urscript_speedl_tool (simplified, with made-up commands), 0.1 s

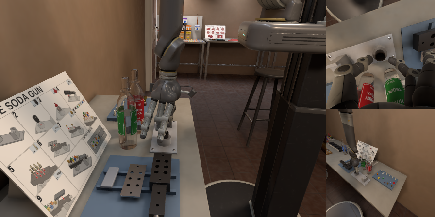R 13 368 718, -4 100 -5, -38 -6 -92, 42, tips 0 -34 175, 30 115 165, 0 31 177, -30 115 165. Base. Camera 451, 1 39 92, 100 -2 0

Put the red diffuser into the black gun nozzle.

speedl(in_tool([0.000, 0.000, 0.000, 0.00, 0.00, 0.00]), a=5)
rq_move(190)
set_thumb([0.000, 0.032, 0.011])
set_index([0.000, 0.022, -0.016])
set_middle([0.000, -0.043, 0.010])
set_ring([0.000, 0.022, -0.016])
set_base([0.000, 0.000, 0.00])
